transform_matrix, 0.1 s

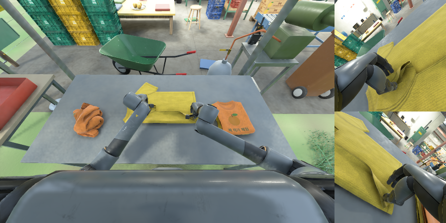R 482 -169 32, 1 0 -100, 100 0 1, 29, tips 17 24 124, 26 69 124, 6 69 124, -15 70 121. L 546 149 31, 0 1 -100, -100 1 0, 28, tips 17 -24 124, 26 -69 125, 6 -69 125, -15 -69 121. Base. Head 0 58. Camera 119 0 649, 53 0 -85, 0 -100 0
right matrix: 0.005 1.000 0.013 0.482 1.000 -0.005 -0.005 -0.169 -0.004 0.013 -1.000 0.032; gripper: 0.029; thumb: 0.017 0.024 0.124; index: 0.026 0.069 0.124; middle: 0.006 0.069 0.124; ring: -0.015 0.070 0.121
left matrix: -0.009 -1.000 0.003 0.546 -1.000 0.009 0.010 0.149 -0.010 -0.003 -1.000 0.031; gripper: 0.028; thumb: 0.017 -0.024 0.124; index: 0.026 -0.069 0.125; middle: 0.006 -0.069 0.125; ring: -0.015 -0.069 0.121
base: 0.000 0.000 0.000
head: -0.001 1.013

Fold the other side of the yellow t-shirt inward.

right matrix: 0.005 1.000 0.012 0.484 1.000 -0.005 -0.004 -0.169 -0.004 0.012 -1.000 0.032; index: 0.025 0.070 0.125; middle: 0.006 0.070 0.124; ring: -0.014 0.069 0.121
left matrix: -0.009 -1.000 0.002 0.549 -1.000 0.009 0.010 0.149 -0.010 -0.002 -1.000 0.031; thumb: 0.017 -0.024 0.123; index: 0.026 -0.070 0.125; middle: 0.006 -0.070 0.125; ring: -0.014 -0.069 0.121
head: -0.004 1.013
